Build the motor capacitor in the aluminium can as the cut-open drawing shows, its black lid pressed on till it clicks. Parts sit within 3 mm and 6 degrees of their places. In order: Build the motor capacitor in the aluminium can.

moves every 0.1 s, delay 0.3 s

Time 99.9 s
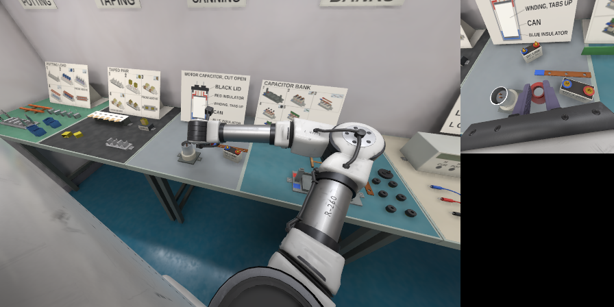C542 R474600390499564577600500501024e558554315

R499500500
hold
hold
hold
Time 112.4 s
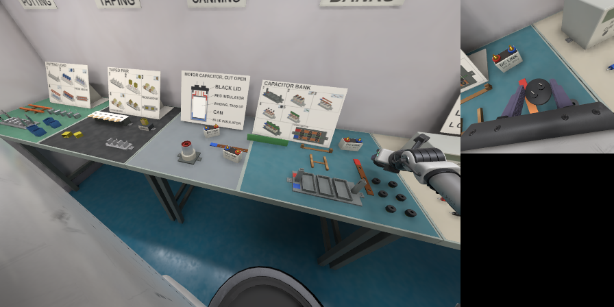C542 R652611365541564565584500446050e594565243

R442493506500493500500
R442496506500493500500
R441499506500493501500
R441500506500492501500
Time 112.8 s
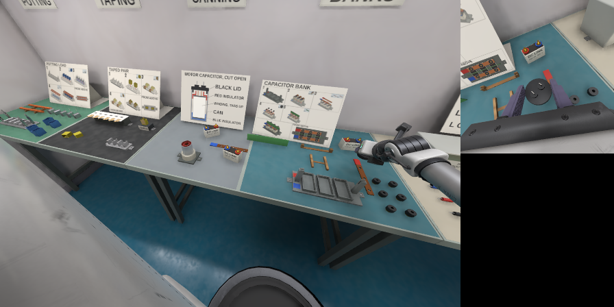C542 R629604368535564568589500454050e592558240

R441500506500492501500
R441500506500491500500e499495506
R441501506500491500500e499494508
R441501506500491500500e499494512
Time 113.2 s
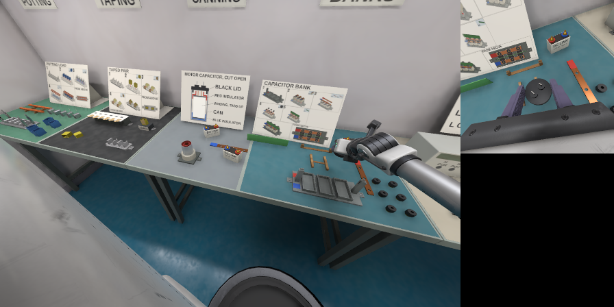C542 R608603370529564571592500462050e592556239

R441500505500492500500
R441500505499492500500
R441500506499492501500
R442500506500491500500e498498523
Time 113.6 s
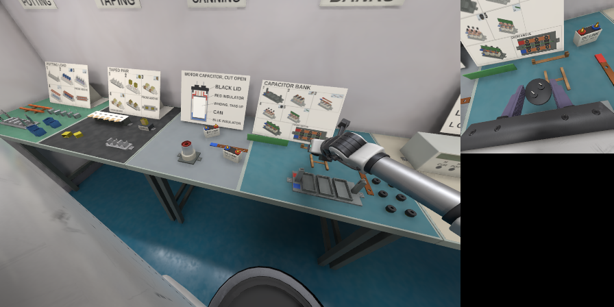C542 R585603373521564574596500473050e591554242

R442500506500491500500e497497526
R441500505500492500500e497497528
R441500505500492501500e496498531
R441500505500492500500e494499534
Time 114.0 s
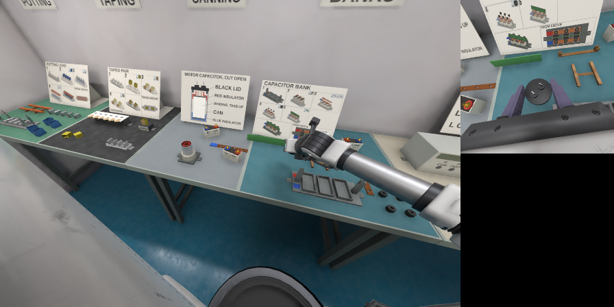C542 R561603375512564576599500484050e591553251

R442500506500492500500e492498536
R441500506500492500500e489498539
R442500506500493500500e488498540
R441500505500493500500e484500543
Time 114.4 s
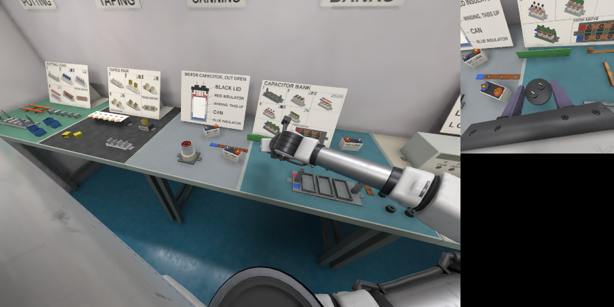C542 R534603378502564576600500497050e588552267

R441500505500493500500e481498543
R441500505500493501500e477498543
R442499506501494501500e473498543
R443499505501495500500
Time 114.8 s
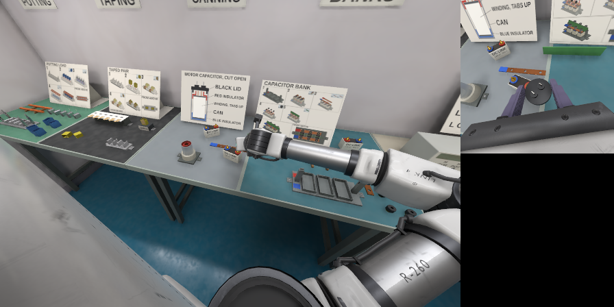C542 R513603381496565576600500506050e584552280

R443500505500495500500
R446500505500496500500
R451500504500496500500e467498533
R461500503
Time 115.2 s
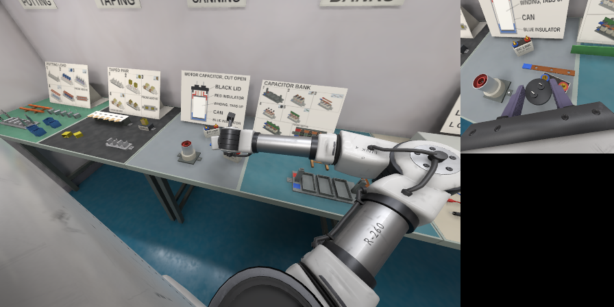C542 R489603383489564576599500514050e574551298

R472500502
R483500502
R491500501
R496500500
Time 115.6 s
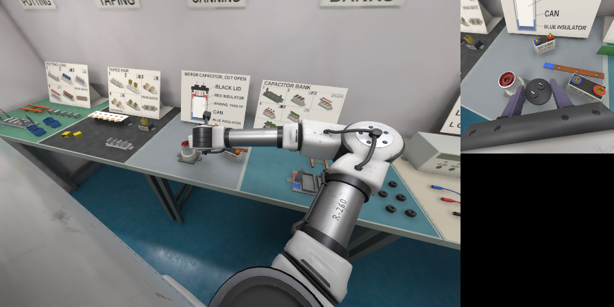C542 R470603385485564575598500519050e561551311

R499500500
hold
hold
hold
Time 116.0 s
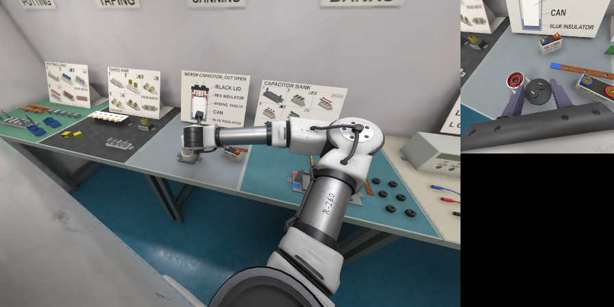C542 R465603386485564575598500520050e558551315

R495500503499500500500
R489500507497500499500
R480501512492500498500
R474501515489500498500e471512523
R471501517487500498500e467516525
R472503517486500497500
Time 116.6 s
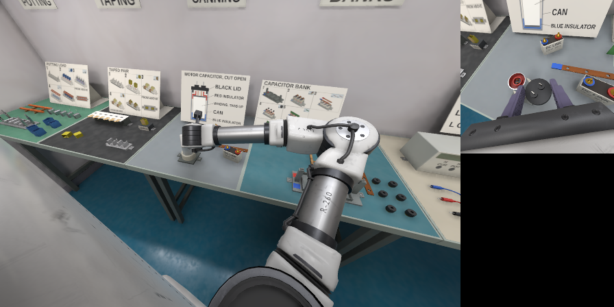C542 R463603387485566574598500520050e555551317

R476504514489500497500
R482506510492500498500
R491507506
R497507503
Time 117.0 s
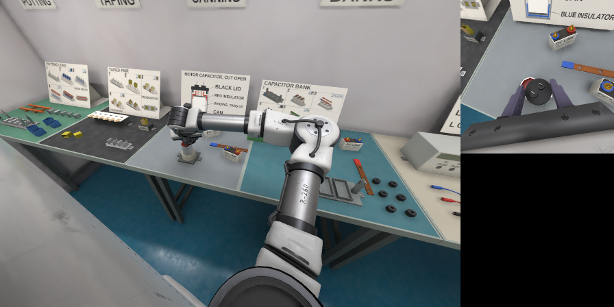C542 R452604394488578561598500520050e542555326

R500506500
R500505500
R500504501501500500500
R500503501502500501500
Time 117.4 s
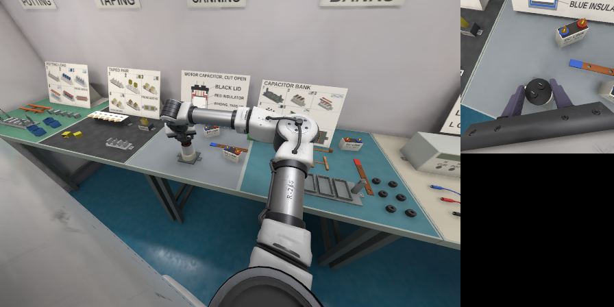C542 R447607397489583555598500520050e536557329

R500502500504500501500
R500502500506500502500
R500501500509500502500
R500501500511500502500
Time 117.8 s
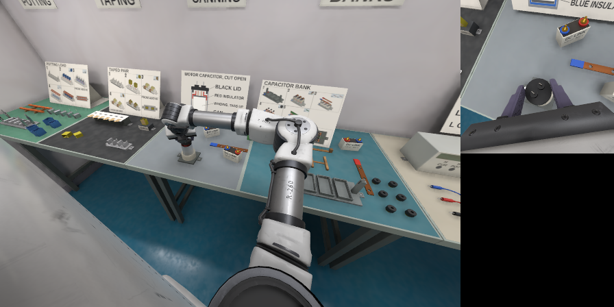C542 R447609397488582557598500520050e537557329

R501501499512500502500
R500501498512500503500
R500500498509500502500
R500500498506500502500
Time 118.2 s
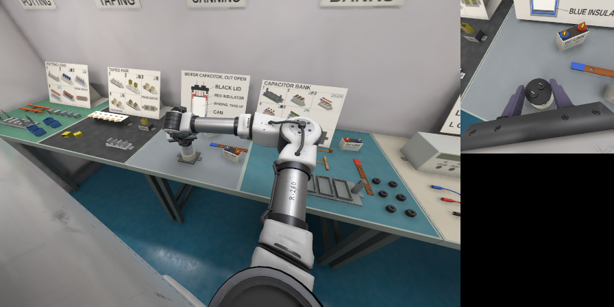C542 R447609397487573567598500520050e539558328

R500500499503500501500
hold
hold
hold
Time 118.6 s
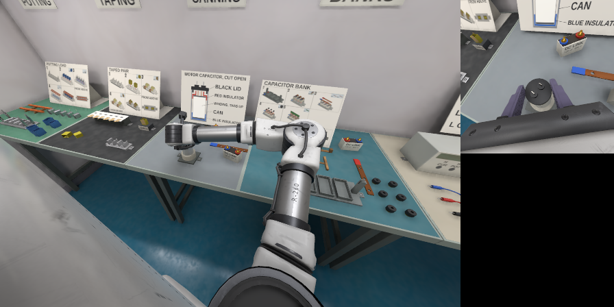C542 R447609396485565574598500520050e541559328

R500502500
R501504500
R501505500
R500506500
R500508500
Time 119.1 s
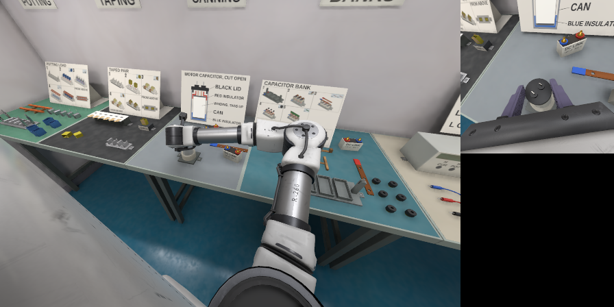C542 R447610396485564575598501519050e541560328

R500509500
R500511500
R501513500
R501515500
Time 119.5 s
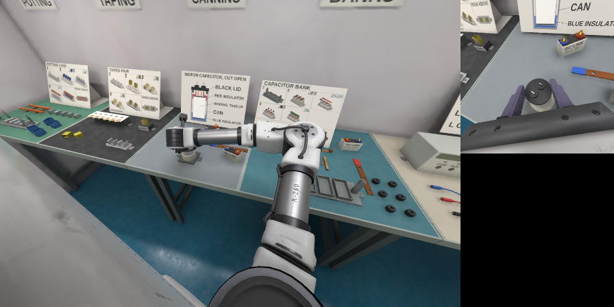C542 R447610397485563576598501520050e541560328

R501517501
R500519501
R500502501498500500500
hold
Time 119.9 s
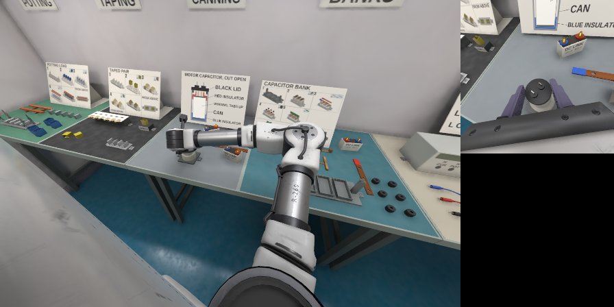C542 R447610397484562577598500520050e541561329

hold
hold
hold
hold
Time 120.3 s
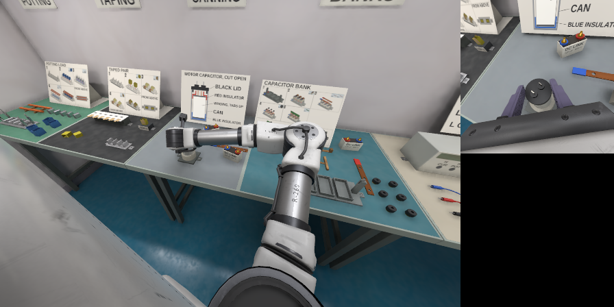C542 R447610396484563576598501520050e542561328

R500502500498500499518
R500501500
hold
R501500500
R501494499
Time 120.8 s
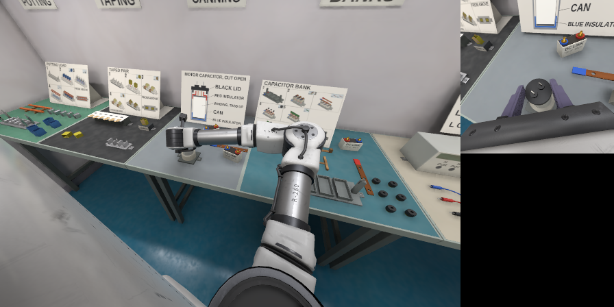C542 R447610396485564576598500520050e541561328

R501488497
R501479495
R501472492
R502466489
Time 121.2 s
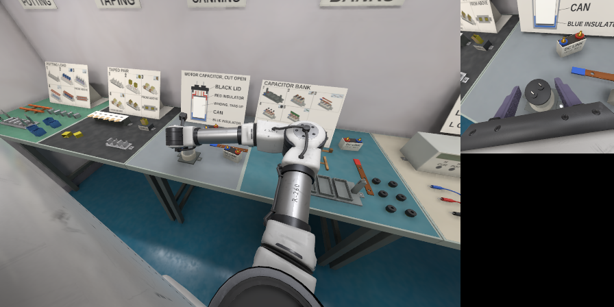C542 R447608396485564575598500520068e542559327

R503466487
R503472488
R501480491
R501488495
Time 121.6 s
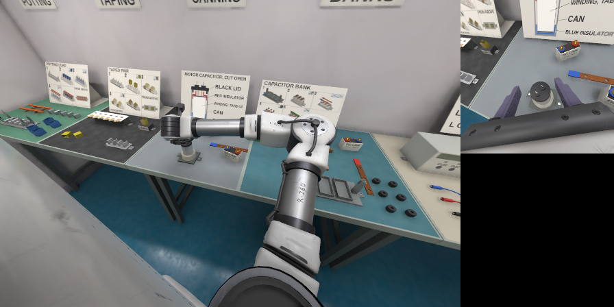C542 R448596392485564575598500520068e543553324

R501493498e502501500
R501497499e501504501
hold
R500500500
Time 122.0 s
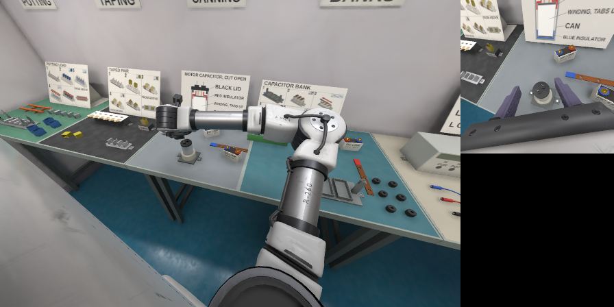C542 R449589389485564575598500520068e544550323

hold
hold
hold
hold
